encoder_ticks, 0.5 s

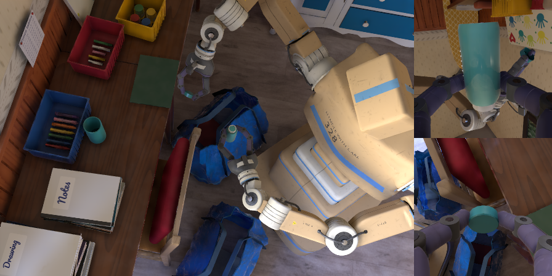R joints 2 115 34 109 -69 27 -158, 436 -418 198, 49 23 -84, 34 -94 -5, 24, tips 0 -20 145, 0 21 146. L joints 85 -11 -66 55 -39 34 -38, 394 -245 176, -31 -95 -6, 95 -31 2, 26, tips 0 21 146, 0 -21 145. Torso joints 240. Camera 819 105 1508, -24 -26 -93, -82 58 5
2067,3354,2436,3283,1258,2354,255,24,0,-20,145,0,21,146,3010,1926,1294,2675,1600,2440,1621,26,0,21,146,0,-21,145,240

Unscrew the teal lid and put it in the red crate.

2146,3269,2312,3219,1251,2142,333,9,0,10,130,0,-22,120,2961,1896,1326,2686,1656,2377,1625,11,0,-8,132,0,21,120,239
